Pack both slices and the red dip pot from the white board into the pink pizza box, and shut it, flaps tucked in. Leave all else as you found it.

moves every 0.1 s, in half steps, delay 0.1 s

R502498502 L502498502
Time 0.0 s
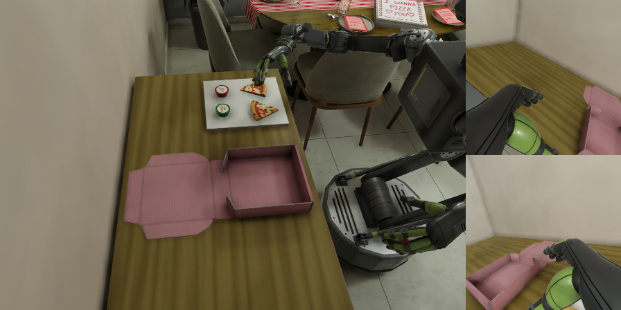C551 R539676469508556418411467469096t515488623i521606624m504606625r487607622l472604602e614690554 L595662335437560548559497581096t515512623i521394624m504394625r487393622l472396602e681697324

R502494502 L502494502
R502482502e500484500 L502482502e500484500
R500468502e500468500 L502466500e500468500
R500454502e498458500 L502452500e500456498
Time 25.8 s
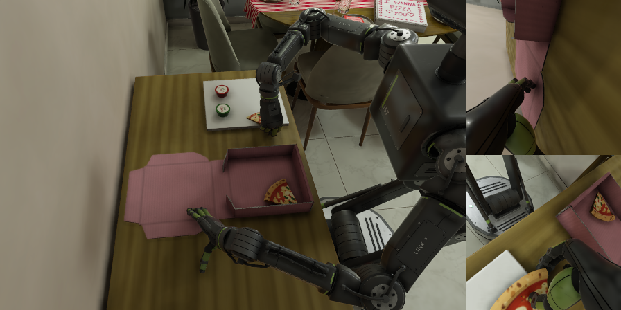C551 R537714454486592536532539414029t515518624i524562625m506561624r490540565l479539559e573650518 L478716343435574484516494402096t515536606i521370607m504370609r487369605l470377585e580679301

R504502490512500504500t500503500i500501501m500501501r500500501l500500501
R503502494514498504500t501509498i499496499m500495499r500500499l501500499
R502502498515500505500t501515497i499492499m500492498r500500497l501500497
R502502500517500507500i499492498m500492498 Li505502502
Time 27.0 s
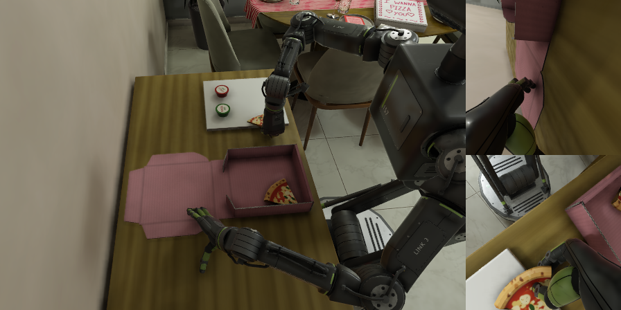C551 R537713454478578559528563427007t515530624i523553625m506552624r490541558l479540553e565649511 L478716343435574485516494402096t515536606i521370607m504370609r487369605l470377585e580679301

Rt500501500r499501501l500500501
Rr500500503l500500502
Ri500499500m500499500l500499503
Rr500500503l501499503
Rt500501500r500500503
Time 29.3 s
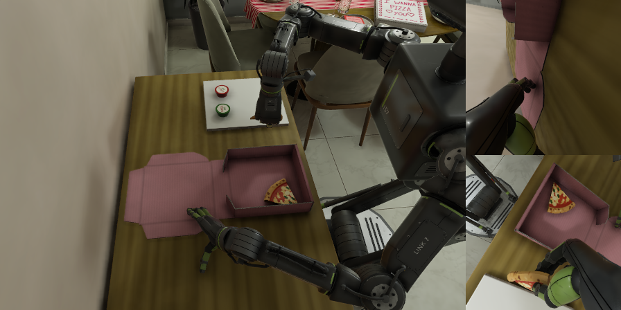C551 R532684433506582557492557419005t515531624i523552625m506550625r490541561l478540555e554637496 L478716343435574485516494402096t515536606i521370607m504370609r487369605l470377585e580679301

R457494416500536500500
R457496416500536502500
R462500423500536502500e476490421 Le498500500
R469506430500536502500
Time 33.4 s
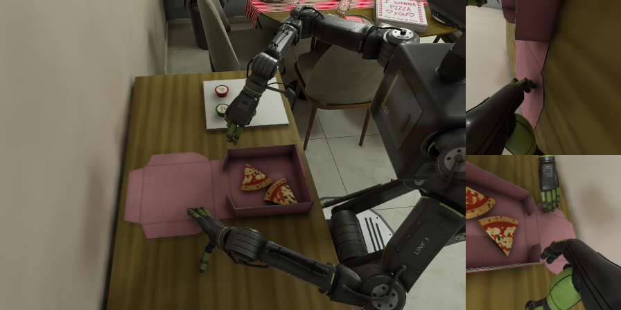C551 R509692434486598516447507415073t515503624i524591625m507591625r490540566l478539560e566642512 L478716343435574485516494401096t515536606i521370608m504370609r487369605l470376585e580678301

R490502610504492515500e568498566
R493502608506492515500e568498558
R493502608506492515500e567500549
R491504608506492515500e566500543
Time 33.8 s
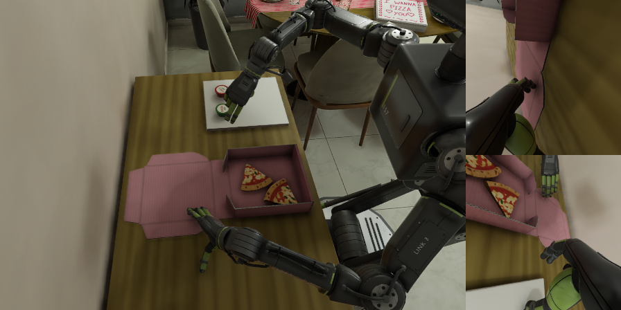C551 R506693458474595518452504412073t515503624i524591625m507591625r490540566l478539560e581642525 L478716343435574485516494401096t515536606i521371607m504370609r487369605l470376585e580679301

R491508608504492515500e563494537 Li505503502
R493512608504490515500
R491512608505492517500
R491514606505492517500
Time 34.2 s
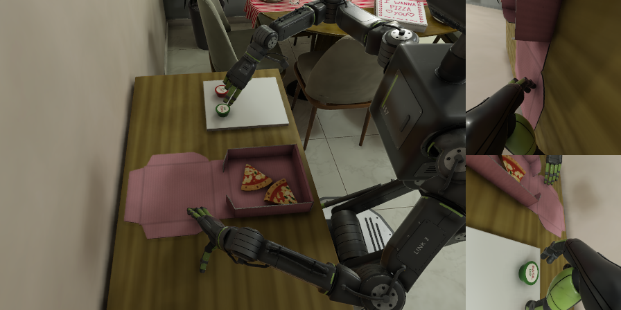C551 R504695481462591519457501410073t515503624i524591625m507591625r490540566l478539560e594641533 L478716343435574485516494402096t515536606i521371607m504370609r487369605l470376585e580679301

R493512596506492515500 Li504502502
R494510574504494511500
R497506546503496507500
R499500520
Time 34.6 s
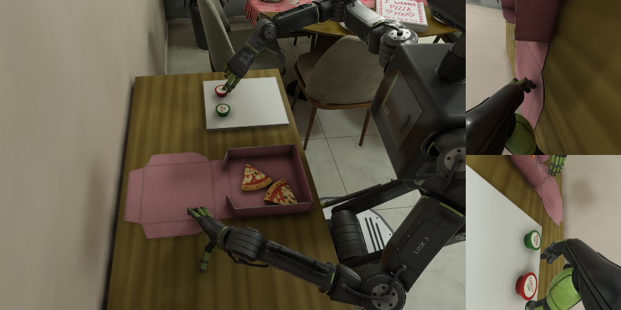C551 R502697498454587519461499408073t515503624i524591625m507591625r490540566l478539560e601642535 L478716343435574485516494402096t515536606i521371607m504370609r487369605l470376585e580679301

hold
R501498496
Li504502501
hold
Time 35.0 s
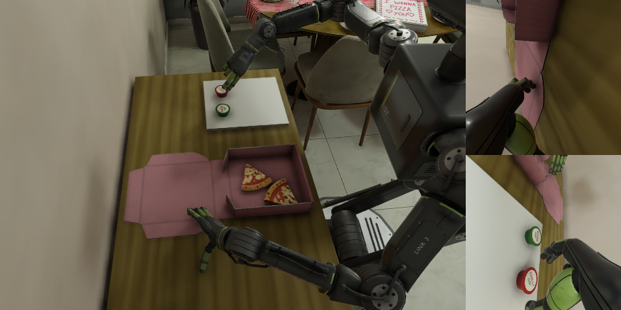C551 R502698498454587519462500408073t515503624i524591625m507591625r490540566l478539560e601642535 L478716343435574485516494401096t515536606i521371607m504370609r487369605l470376585e580679301

hold
R503496496
hold
hold
hold
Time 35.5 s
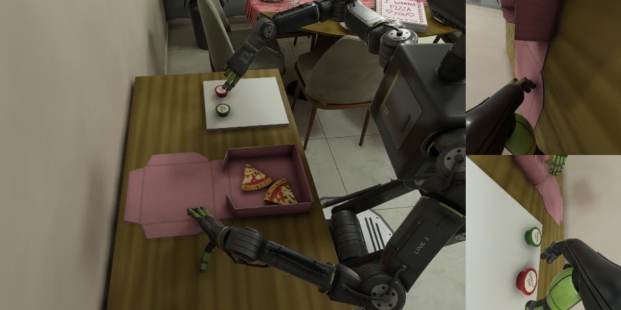C551 R502697498454587519462500408073t515503624i524591625m507591625r490540566l478539560e601642535 L478716343435574484516494402096t515536606i521371607m504370609r487369605l470376585e580679301

R488514496
R476528496
R476534498 Li505501502
R480530501
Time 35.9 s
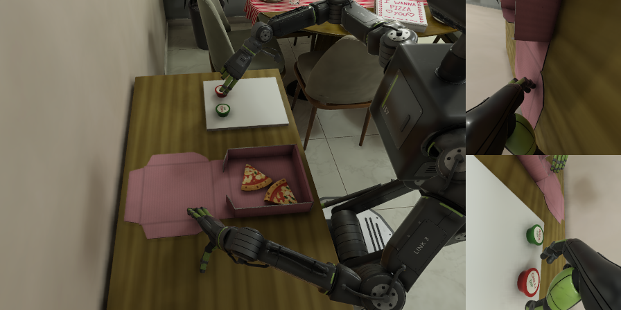C551 R498702498454587519462500408073t515503624i524591625m507591625r490540566l478539560e597644533 L478716343435574484516494402096t515536606i521370607m504370609r487369605l470376585e580679301

R483528503
R485524506
R487524504
R489520504
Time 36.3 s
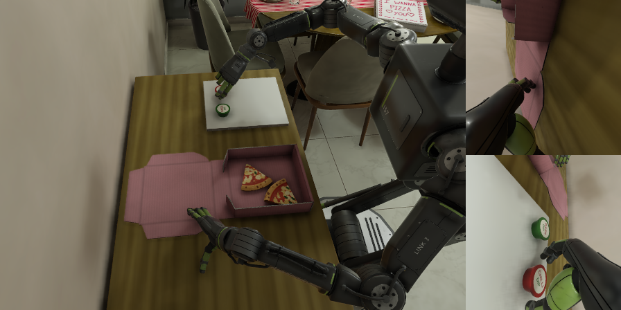C551 R494709499454587519462500408073t515503624i524591625m507591625r490540566l478539560e593647532 L478716343435574485516494401096t515536606i521370607m504370609r487369605l470376585e580679301

R496512501
R500502500
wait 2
Li505502501
hold
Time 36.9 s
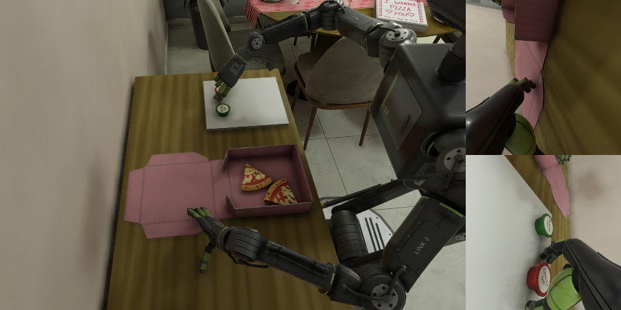C551 R493710499454587519462500408073t515503624i524591625m507591625r490540566l478539560e593648531 L478716343435574485516494402096t515536606i521370607m504370609r487369605l470376585e580679301

R500496500
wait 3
Rt500506500i500493500m500495500
hold
Rt500506500i500493500m500495500
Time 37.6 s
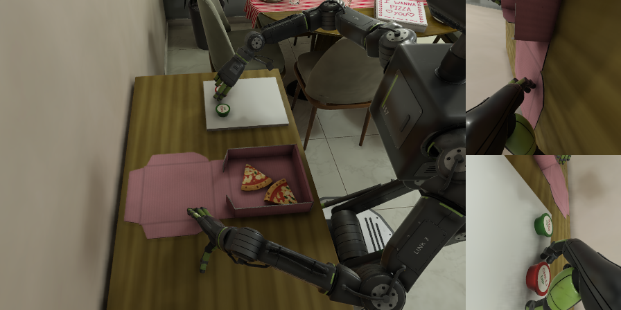C551 R493710499454587519462500408068t515505624i524588625m506589625r490540566l478539560e592648531 L478716343435574484516494402096t515536606i521370607m504370609r487369605l470376585e580679301

Rt500505500i500494500m500495500
Rt500505500i500494500m500495500
Rt500505500i500494500m500495500
Rt500504500i500495500m500495500
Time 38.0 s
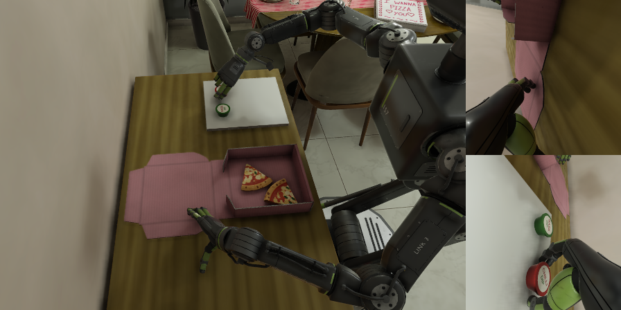C551 R493710499454587519462500408054t515512624i524580625m506582625r490540566l478539560e592648531 L478716343435574484516494402096t515536606i521370607m504370609r487369605l470376585e580679301

Rt500504500i500495500m500495500
Rt500504500i500496500m500495500
Rt500501500i500501500m500499500
Rt500505500i499499500m500499500r500500499l500500499
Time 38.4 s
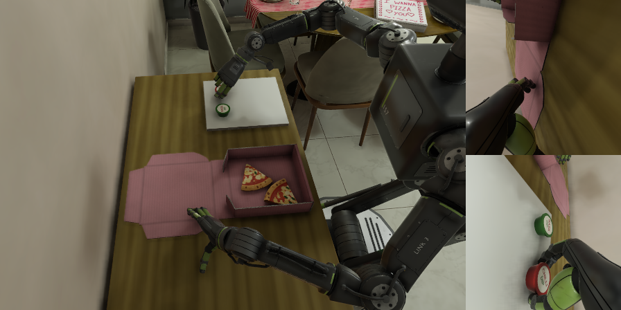C551 R493710499454587519462500408049t515513624i524577625m506578625r490540566l478539560e592648531 L478716343435574484516494402096t515536606i521370607m504370609r487369605l470376585e580679301

Rt501508499i499498500m500498499r500500497l501500497
hold
Rt500508499i500496500m500496499r500500497
Rm500495499r500500497l501500498
Rl500500498
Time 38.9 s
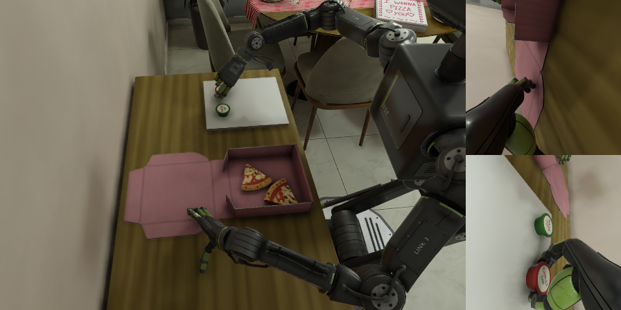C551 R493710499454587519462500408047t515515624i524576625m506578625r490540562l479539556e592648531 L478716343435574484516494402096t515536606i521370607m504370609r487369605l470376585e580679301

Rr500500497l500500498
R502484498l500500498 Li505502501
R506462499
R513442494r500501498l500501498
R521432483e518470511
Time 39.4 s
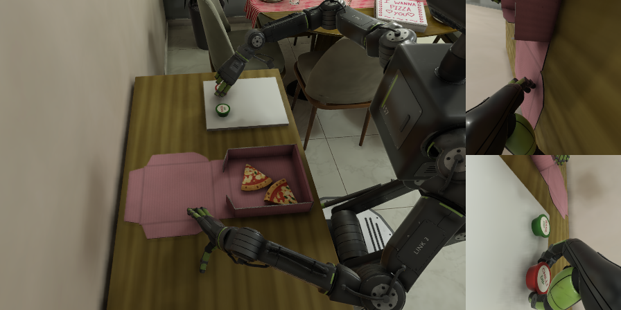C551 R494705499454587519462500408047t515515624i524576626m507578625r490540559l479540554e594645532 L478716343435574485516494402096t515536606i521370607m504370609r487369605l470376585e580679301

R531440460500498500500
R541460432r500502499l500501499
R549480411500498500500
R550488405500498500500 Li505501502
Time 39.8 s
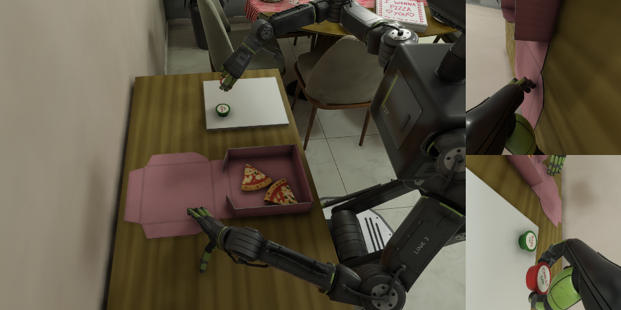C551 R500695491454587519462500407047t515515624i524576626m507578625r490541558l478541553e597642534 L478716343435574484516493402096t515536606i521370606m504370609r487369605l470376585e580679301

R550492403
R550492403500498500500
R550492403498496500500
R549492400498496498500
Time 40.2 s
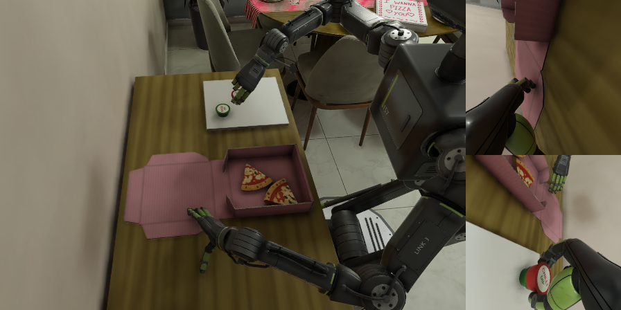C551 R512693468453586518464500407047t515515624i524576626m507578625r490542557l478541552e595642533 L478716343435574484516494402096t515536606i521370607m504370609r487369605l470376585e580679301

R548494402e457506481
R550494403500498500500
R550494403500498500500
R550496401 Li505502501
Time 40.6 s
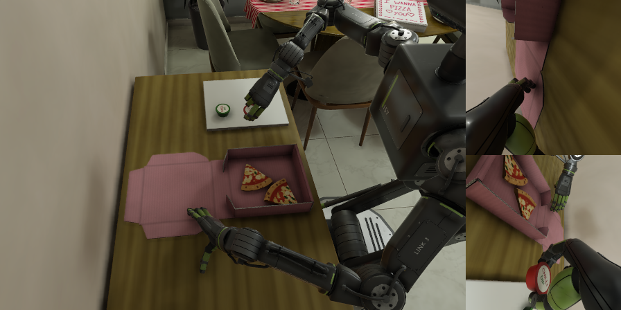C551 R522692447453586517466500406047t515515624i524576626m507578625r490542557l478541552e585645528 L478716343435574485516494402096t515536606i521370607m504370609r487369605l470376585e580679301

R548496402500498500500
R548500402
R548502402e421526424
R548504402e423526415 Li505502502
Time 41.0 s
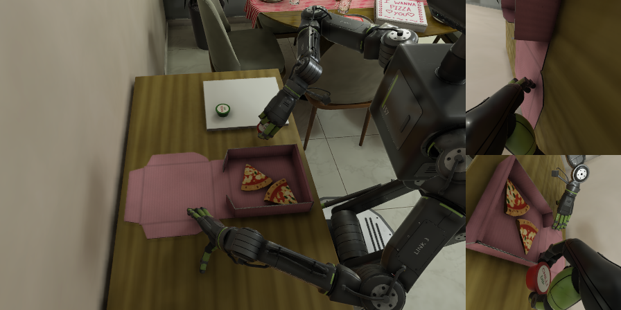C551 R532692426453586517467500406047t515515624i524576626m507578625r490542557l478541552e569651514 L478716343435574485516494402096t515536606i521370607m504370609r487369605l470376585e580679301

R544516418e439530413
R536536441
R525552470
R516556490 Li505503502
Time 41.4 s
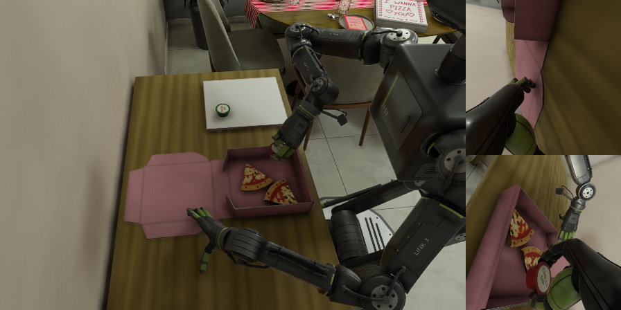C551 R540696411453586517466500406047t515515624i524576626m507578625r490542557l478541552e560656502 L478716343435574485516494402096t515536606i521369606m504370609r487369605l470376585e580679301

R510554502
R508546503 Li504504502
R506538501
R504534501
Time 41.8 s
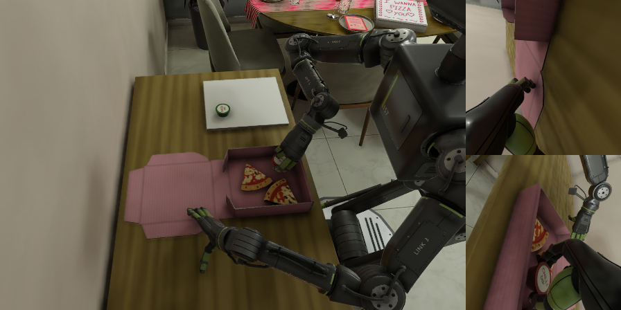C551 R542709409453586517467500406047t515515624i524576626m507578625r490542557l478541552e563666500 L478716343435574485516494402096t515536606i521370606m504370609r487369605l470376585e580679301

R502524500 Li505503503
hold
hold
hold
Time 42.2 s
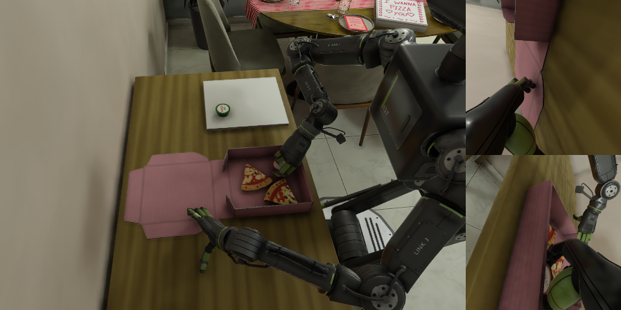C551 R543713409453586516467500406048t515515624i524576626m506578625r490542557l478541552e564668500 L478716343435574485516494402096t515536606i521370607m504370609r487369605l470376585e580679301

Rt500503500i500498500m500498500
Rt501500500i500499500m500499500
R500498502t500498500i500502500m500502500
Rt500496500i500505500m500504500
Rt500491500i500513500m500511500r500500502l500500502
R502498500i500511500m500509500l500499504
Rt500495500i500507500m500505500r500498506
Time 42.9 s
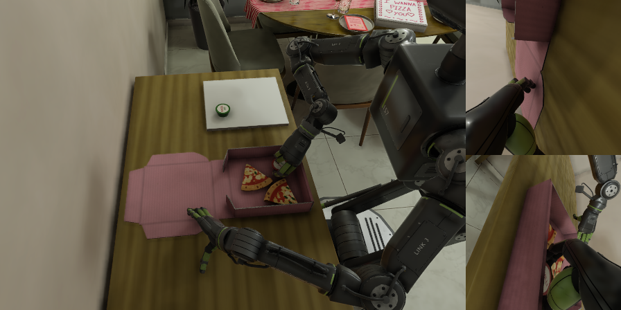C551 R542713409453587516467500406061t515508624i524585626m507585625r490542558l478541553e564667501 L478716343435574485516494402096t515536606i521370607m504370609r487369605l470376585e580679301

Rm500501500l501498505
Rr499500504
Rr500500502
R502496500r500500502l500500501
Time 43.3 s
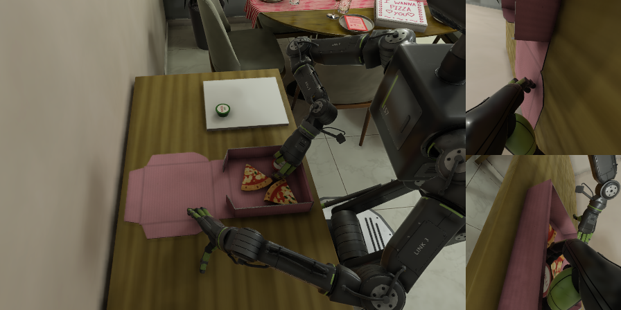C551 R542713409453586516467500406068t515505624i524588626m507588625r490541564l479539559e564667500 L478716343435574485516494402096t515536606i521370607m504370609r487369605l470376585e580679301

Rl500500501
R500496500 Li504504503
R500496500r500500501
L502492500
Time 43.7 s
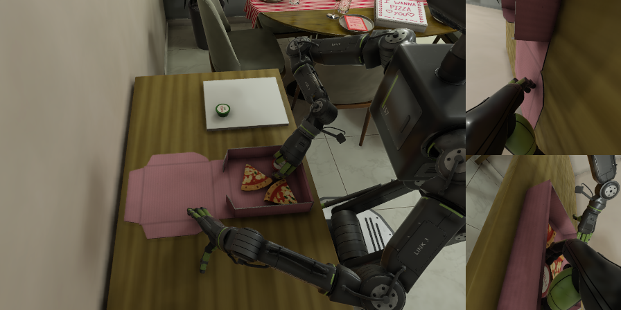C551 R542712409453586516467500406068t515505624i524588626m507588625r490540565l479539559e564667500 L478716343435574485516494402096t515536606i521370607m504370609r487369605l470376585e580679301

R502496502 L502470500
R506482501500498498500 L504450513496500497500
R510458502499492496500e491466509 L508440540501502492500i499498499
R516436499497484493500e486444514 L513446567504502486500i497497498
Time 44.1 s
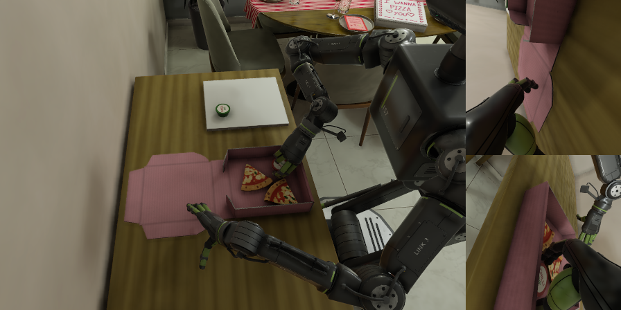C551 R543708409453587515469500405068t515505624i524588626m507588625r490540566l479539560e563664501 L479708346437576485515493401096t515536606i525373610m504370609r487369605l470376585e578676301

R525420496497478491500e485436516 L517460584507502483500i496497497
R536432490498472488500 L518470592507504479500
R546460481499470484500 L518474592507504479500i499499499
R551486476499470482500 L518476590507504481500
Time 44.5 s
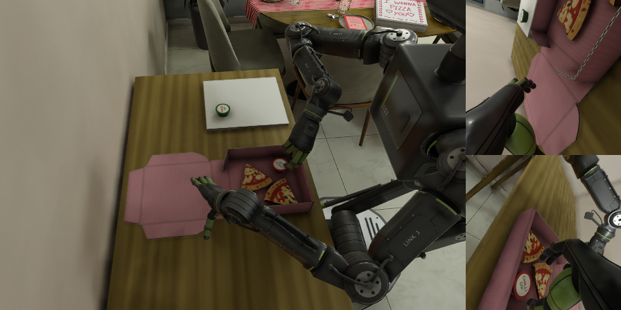C551 R550696406459591505488501401068t515505624i524588626m507588625r490540566l479539560e560653503 L482701365448585490512496401096t515536606i521371607m504370609r487369605l470376585e569674309

R553494474501468482500 L518478588507504481500
R553496472501468482500 L519490580507502483500
R553498472499468482500 L519512568505502485500
R544520477498474486500 L520530554504502488500
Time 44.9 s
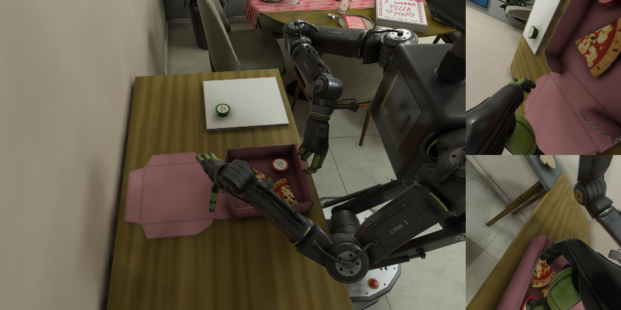C551 R562695400472596497512501401068t515505624i524588626m507588625r490540566l479539560e557651500 L487701383460592495509499400096t515536606i521370607m504370609r487369605l469376585e563673319

R525556486499484492500 L518540539504500490500
R507568493 L518544529501500492500
R492552499500498498500 L515538523
R488528500 L510526516500500498500
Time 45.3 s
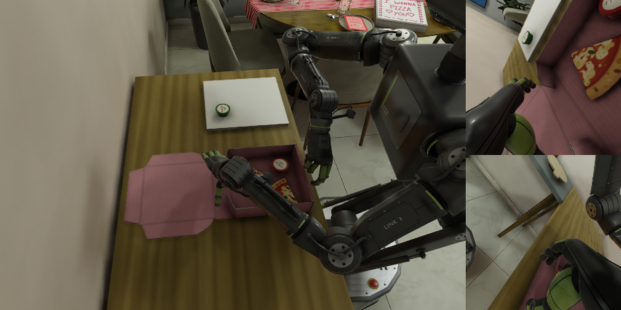C551 R565706398476597495520500402068t515505624i524588626m507588625r490540566l479539560e558657498 L490709389465594497509500400096t515536606i521370607m504370609r487369605l469376585e563676323

hold
L504502501
hold
L502498498
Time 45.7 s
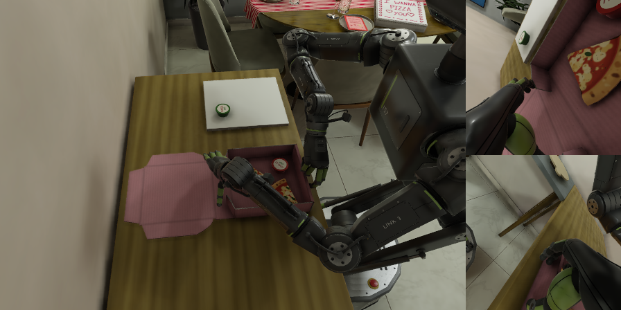C551 R563708398476597495520500402068t515505624i524588626m507588625r490540566l479539560e559658499 L491711391466594497509500400096t515536606i521370607m504370609r487369605l469376585e564678324

hold
hold
R502500500 L500496498
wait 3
L516498501501500494500
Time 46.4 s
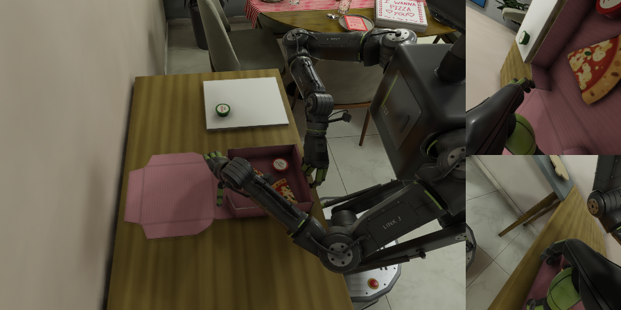C551 R563709398476597495520500402068t515505624i524588626m507588625r490540566l479539560e559658499 L490711391466594497509500400096t515536606i521370607m504370609r487369605l469376585e564678324

L532498501502500488500
L538498502500500486500
L540498504500500486500
L539498506502500486500
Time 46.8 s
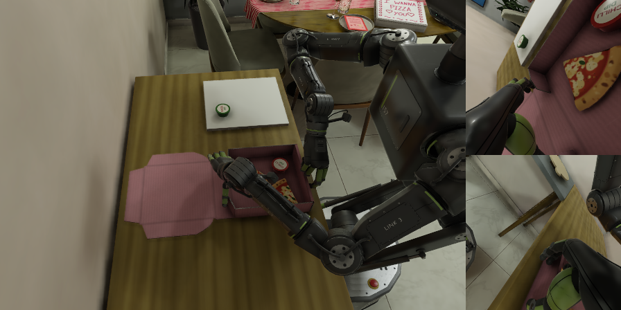C551 R563709398476597495520500402068t515505624i524588626m507588625r490540566l479539560e559659499 L497711391474596497509500400096t515536606i521370607m504370609r487369605l469376585e565679322

L540498504502500488500
L538498504502500488500
L538500504502500488500
L540498504500500488500
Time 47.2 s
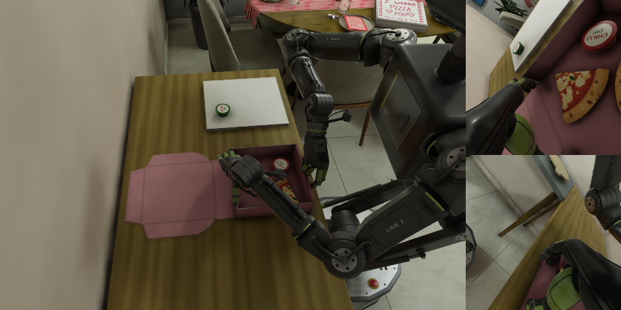C551 R563709398476597495520500402068t516505624i524588626m507588625r490540566l479539560e559659499 L504711392482598498509500400096t514536606i521370607m504370609r487369605l469376585e566680321

L540498502500500488500t502501500
L538498504502500488500t503501500
Rt498500500m499500500 L532500503502500490500
L520500501t502501499
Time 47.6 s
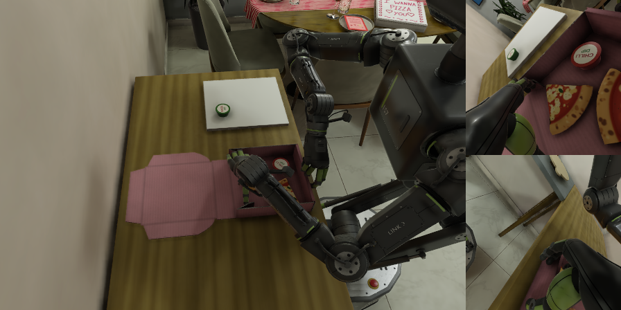C551 R564709398476597495520500402068t516506624i524588626m507588625r490540566l479539560e559659499 L512711393491600499508500400096t514536607i521371607m504370609r487369605l469376585e568681319

L508498499500500498500
hold
hold
hold
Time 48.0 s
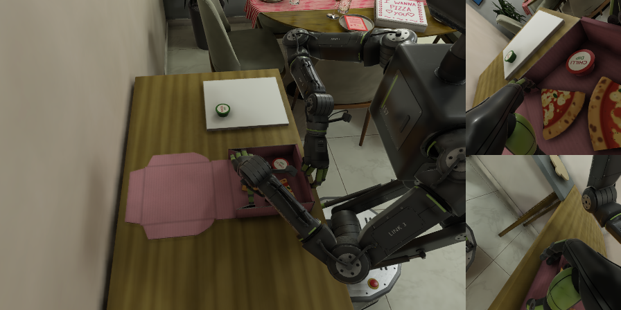C551 R563709398476597495520500402068t515506624i524588626m506588625r490540566l479539560e559658499 L515712393493600500509500400096t516536606i521370607m504370609r487369605l469376585e569681319

hold
Lt500501500
hold
Lt499501499
hold
R502496500t500505500i500496500m500495500 L502494500t499500499
R504486501 L502474500500500502500t498500500
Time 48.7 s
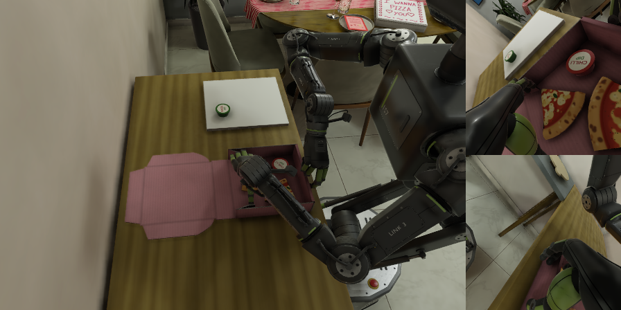C551 R563709398476597495520500402068t515506624i524588626m506588625r490540566l479539560e559658499 L515712393493600500509500400096t515537606i521370607m504370609r487369605l469376585e569681319

R504472501t500505500 L500452498499498504500t498500500
R504456499t500505500i500496500m500495500 L490438486503496509500t499500500e491472482
R505444497i500496500 L478438472506492513500t501500500
R494446485496500501500t501505500i500498500 L459462453511488518500
